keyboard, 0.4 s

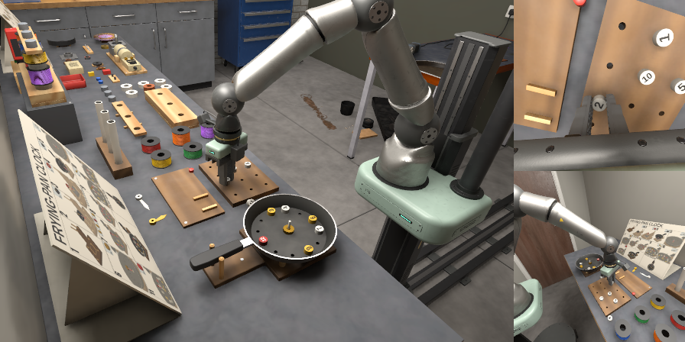R -47 563 767, 0 100 -1, 59 1 80, 18. Camera 600, 3 57 82, 100 -6 0

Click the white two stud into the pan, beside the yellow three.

> d29 r42 s50 q3 x18
